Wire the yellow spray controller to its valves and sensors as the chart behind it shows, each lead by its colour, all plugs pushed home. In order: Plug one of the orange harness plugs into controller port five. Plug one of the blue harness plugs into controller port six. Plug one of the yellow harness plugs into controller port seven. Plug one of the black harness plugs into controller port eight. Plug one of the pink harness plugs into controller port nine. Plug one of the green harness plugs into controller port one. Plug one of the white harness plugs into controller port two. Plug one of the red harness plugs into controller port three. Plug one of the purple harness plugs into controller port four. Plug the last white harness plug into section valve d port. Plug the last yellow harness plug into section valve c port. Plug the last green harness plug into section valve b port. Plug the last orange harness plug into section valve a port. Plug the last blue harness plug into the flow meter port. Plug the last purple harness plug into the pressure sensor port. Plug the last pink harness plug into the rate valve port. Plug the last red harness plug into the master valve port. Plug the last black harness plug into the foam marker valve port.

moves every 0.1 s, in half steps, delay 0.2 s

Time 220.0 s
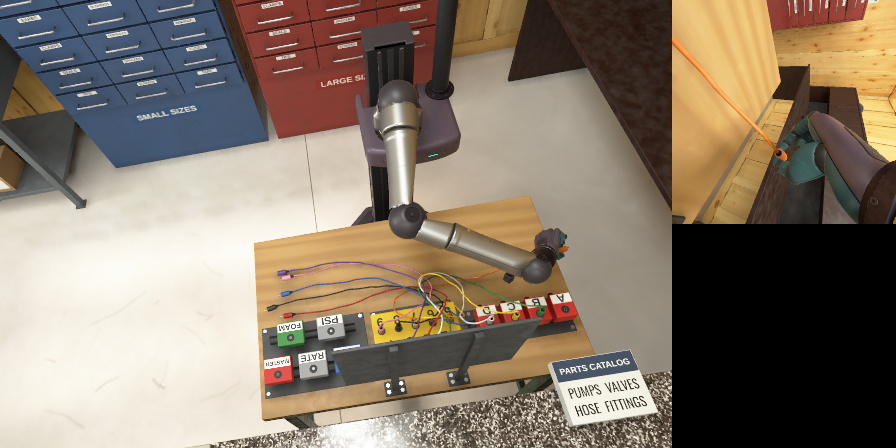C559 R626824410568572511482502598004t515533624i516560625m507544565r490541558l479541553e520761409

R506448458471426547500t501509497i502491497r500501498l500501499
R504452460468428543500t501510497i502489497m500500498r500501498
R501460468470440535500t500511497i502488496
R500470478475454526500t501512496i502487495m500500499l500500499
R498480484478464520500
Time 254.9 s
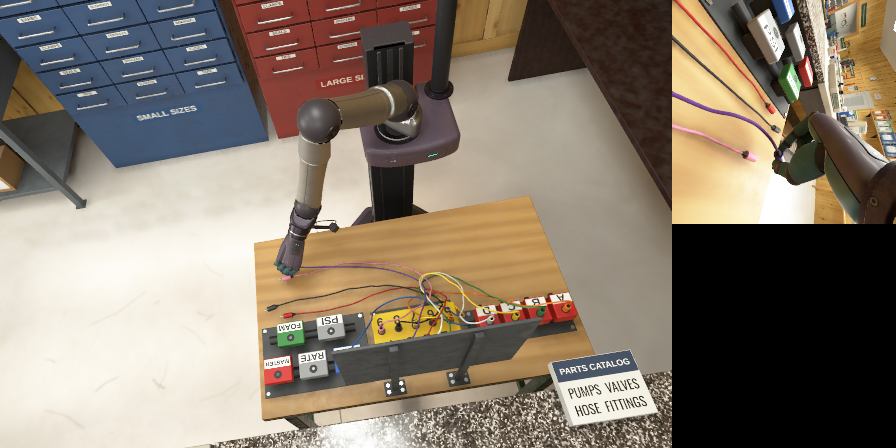C559 R423825404458591502492499400005t515531624i516557625m507545563r490543557l478541552e465693442

R541446426485540426500t502514496i503486495
R541450426479540428500
R544458424473540429500
R546464420469540431500
R552470419465540430500
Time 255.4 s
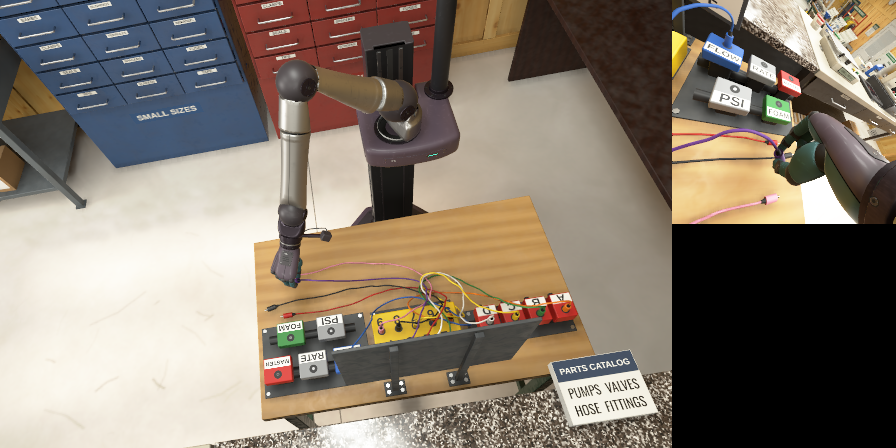C559 R434815389507600497464500407004t515532624i517557626m507545563r490543556l478541551e450691466

R559480413460540432500
R565490408458538436500
R570506402459536444500
R572524405464530454500t502512496i500487495
R560542423475522469500t503513496i501486495
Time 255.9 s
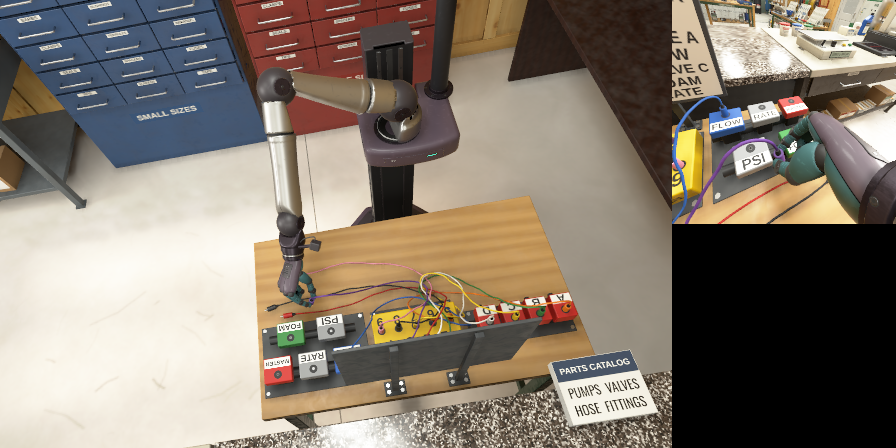C559 R447811370544583466440499420004t515532624i517557626m507545563r490543556l478541551e435710475

R541552448486512483500
R523550474
R511540491t502509498i501491497m500501499
R506524501t501506499i500494498
R504512502m500500501r500500501l501500501
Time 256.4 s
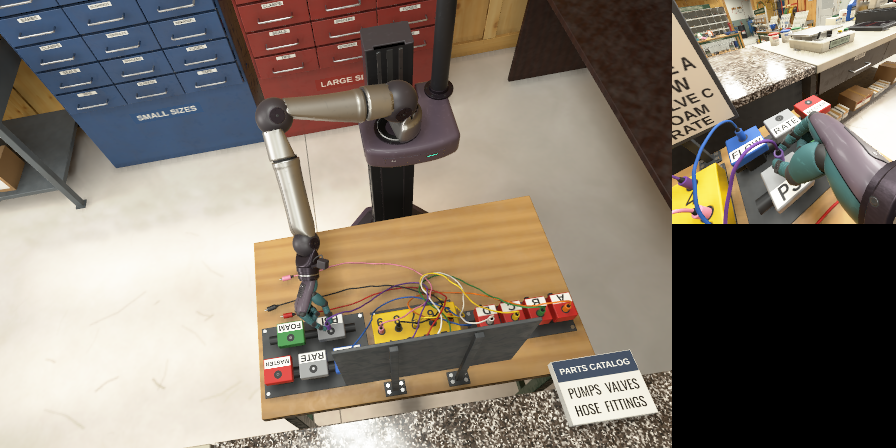C559 R455820358552571453433500426004t516532624i516557626m507545563r490543556l478541551e431726468

hold
Ri501494498m500499502
hold
hold
R502502502502500502500
R504506502502500504500
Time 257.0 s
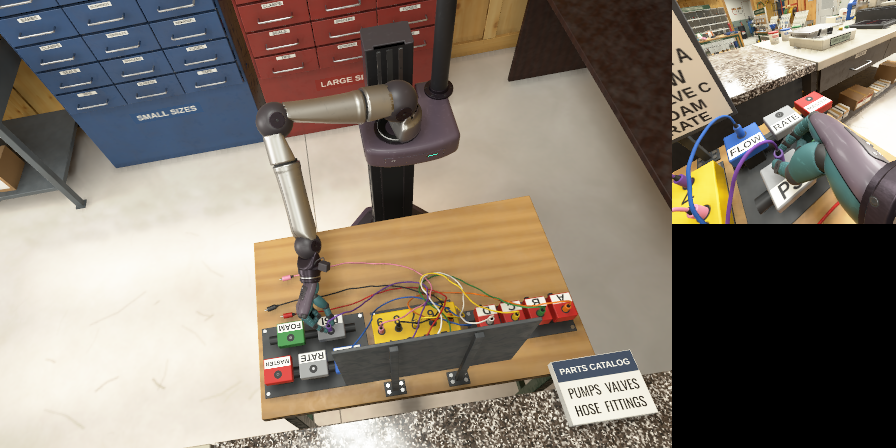C559 R455821358552571453433499426005t516531624i516558626m507544564r490543557l478541552e431727468

R504508502
R504508502
R502506502
R502508502
R502508502
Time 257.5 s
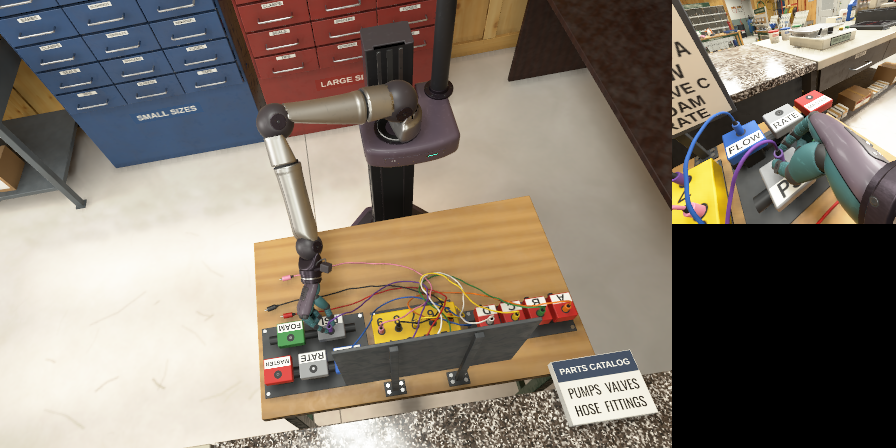C559 R455823358550573453433499426005t516531624i516558626m507544564r490543557l478541552e432727466

R502510504
R504510504
R504508504
hold
R502504502t500508498i501493498
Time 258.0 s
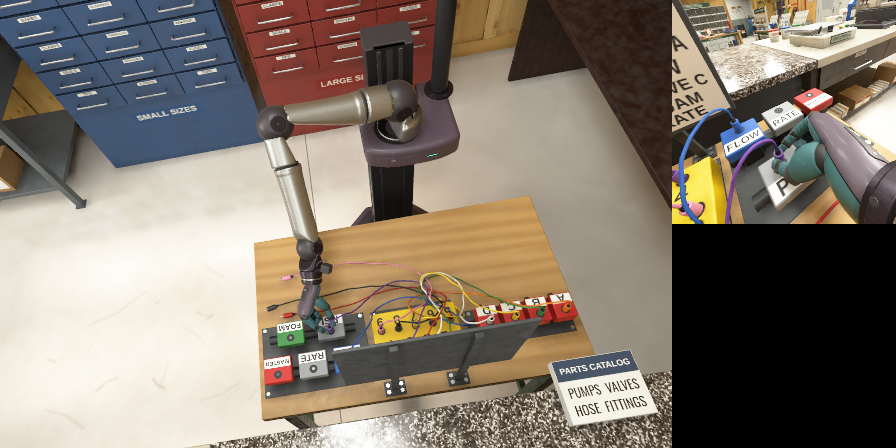C559 R455825358550573453433499426005t516531624i516557626m507544564r490543557l478541552e432729466

Rt500510497i501491497
Rt500511497i502490497m500500499r500500499
Rt500512496i502488496l500500499
Rt500513495i502487495m500501499
R504504502t501522492i504479491
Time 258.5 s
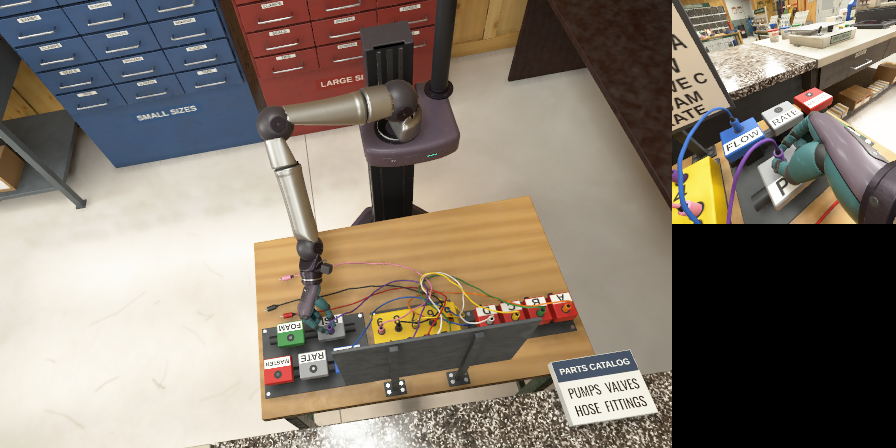C559 R455825358550573453433498426004t517532624i516557626m507544564r490543557l478541552e431729466

R504508504t502529488i505472486
R504512504502500500500t502530488i506472486
R503514506t502530487i506471485
R505516507
R505518507m500500499
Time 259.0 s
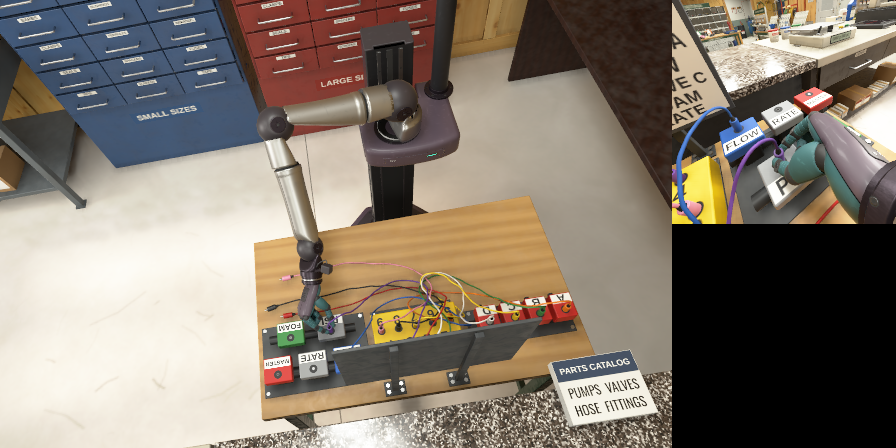C559 R455826359550573453433498426003t517533624i516557625m507545563r490542556l478541551e431729466

R506522505
R506524505
R508524505
hold
hold
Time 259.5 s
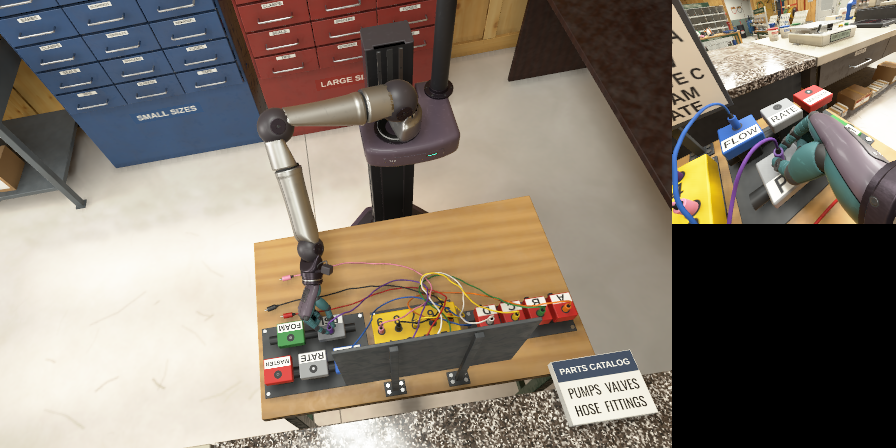C559 R455828359550573453433498426003t518533624i516557625m507545562r490542556l478541551e431731466

Rt500528488r500501499
Rt500521492i504476489
R504508504t500507498i501492497r499500500
R504502504t500499500i500501500r500499501
R504498502t500497500i500503500
R502494502t499495500i499504500
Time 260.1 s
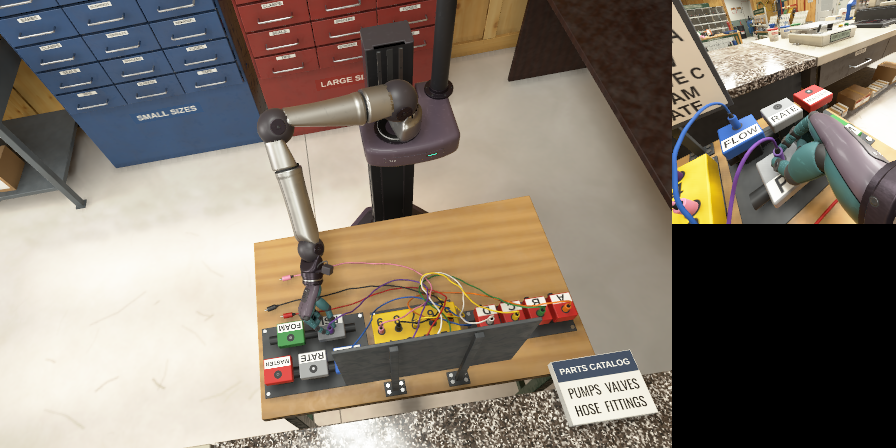C559 R455828359550573453433499426005t519533624i516559626m507545562r490543556l478541551e431731466

R502492502t498492500i499508499m500499505r500498503l501499504
Rt497496500i498508499m500499504r500498506l500499503
Ri499505500m500499508r500499506l501498505
Ri500501500m499500505r500500503l500499503
Rm499501504r500500502l500500503
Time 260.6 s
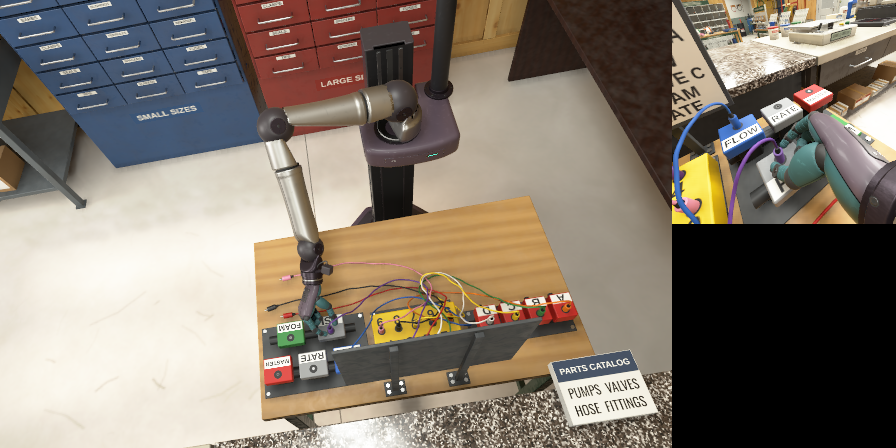C559 R455827359550573454433499426015t516526624i515568625m507544567r490540562l478540554e432730466

Rt500501501m500500502r500500502l500500503
R497494506t500502500i500497499m500499504r500500503
R488484515t500512497i501488497m500499501r500500501l501500501
R475470528t500505499i500496499m500500502r500500501l501500501
R460456540t501514496i502488497m500500498r500500498l501500499
R453446548502498504500t500500501i500501501m500500501r500500501l500500501
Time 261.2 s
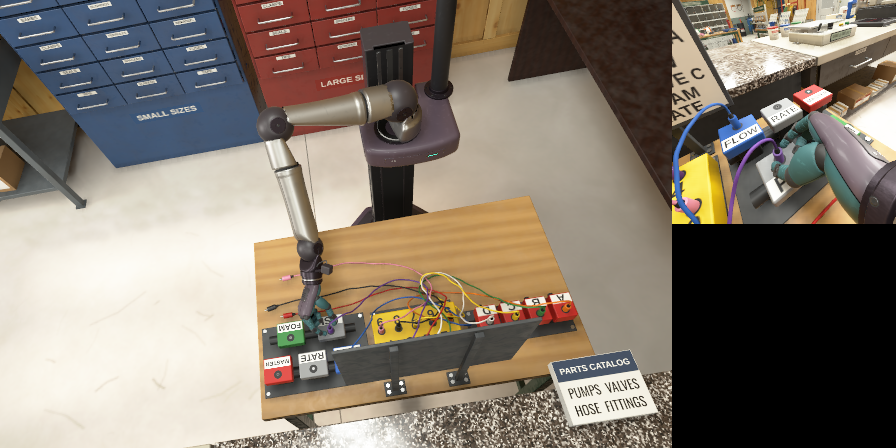C559 R454826360550573454433499426005t515532623i516561624m506543573r490540565l479540559e431729468

R453446550505492509500t501508498i501492498m500500498r500500498l500500498
R455452554514482519500t499490503i498509503m500500502r500500502l500500501
R454462560525470533500
R453474566534460548500
R457486568537454556500
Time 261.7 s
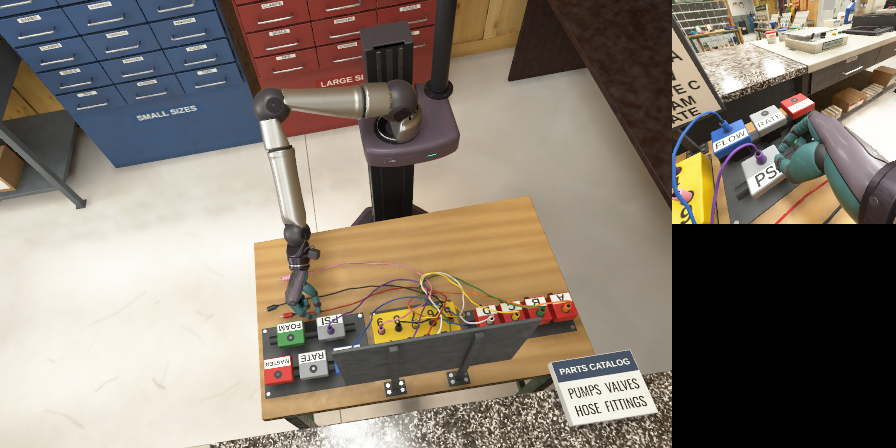C559 R445817369548578459437498423001t516535623i516560624m506543573r490540565l479539558e431719479

R463496565534452562500
R468504563530452563500t500499500
R472510564526452565500
R474516562522452566500
R476520562517450568500
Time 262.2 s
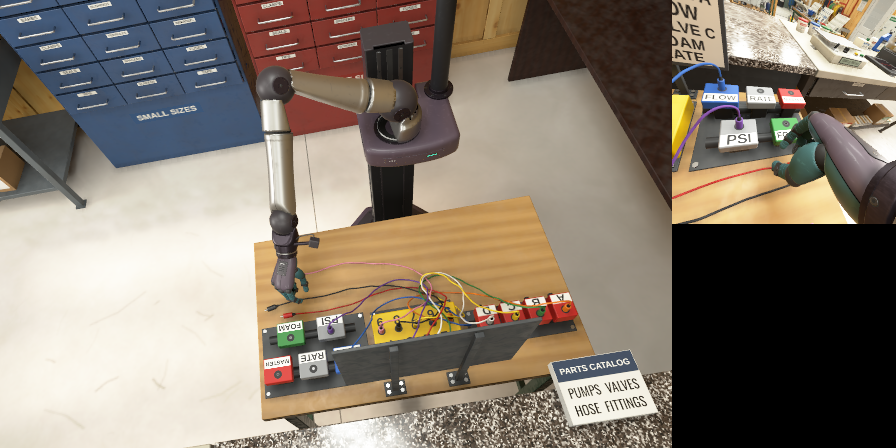C559 R436816383521597490464498407011t515528624i515565626m506543574r490540566l479539559e440701474

R478526564511450569500
R477530568507452569500
R475534570501452570500e586490384
R471542573497454570500
R468554575493454568500
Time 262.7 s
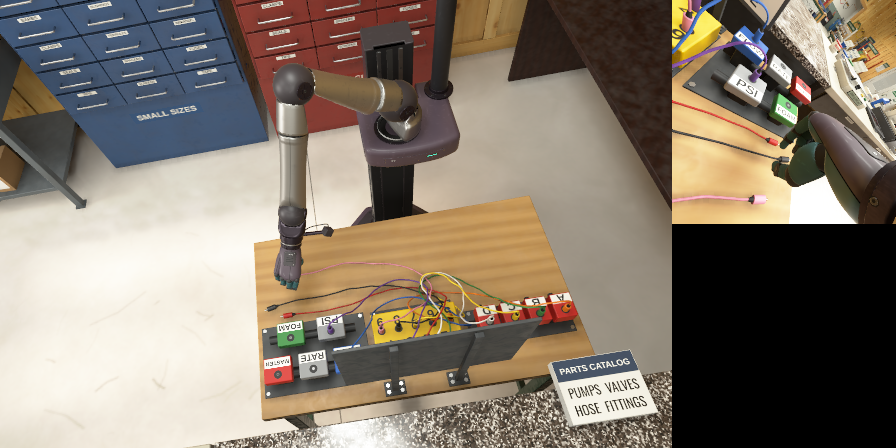C559 R430822396476597499498499400011t515528624i515565626m506543574r490540566l479539559e457691454

R471562570493464556500
R477564554494476538500
R484552537
R494534520
R499514510500498502500
